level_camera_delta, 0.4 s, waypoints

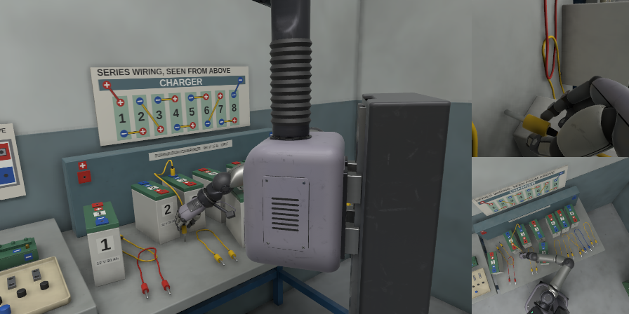R -183 452 991, -35 80 49, -81 1 -59, 9, tips 13 24 104, 13 55 105, 5 36 62, -8 34 55. Base. Camera 503, -1 22 97, 100 4 0

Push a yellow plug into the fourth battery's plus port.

R500497500500500500496t500500500i500497500m500500500r500500500 B500500500
